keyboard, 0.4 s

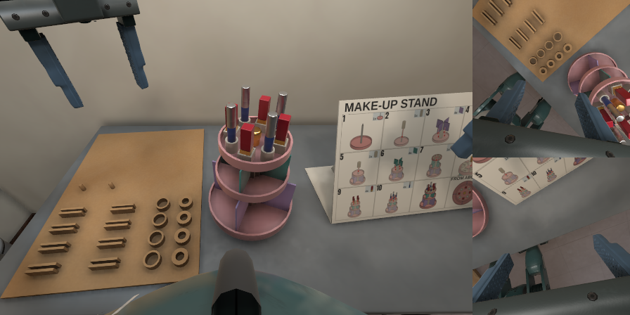R 351 179 191, 1 100 -1, 99 -1 -16, 110. L -160 123 251, -1 100 0, 79 0 62, 69. Base. Camera 498, 0 70 71, 100 0 0

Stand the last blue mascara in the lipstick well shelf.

esc
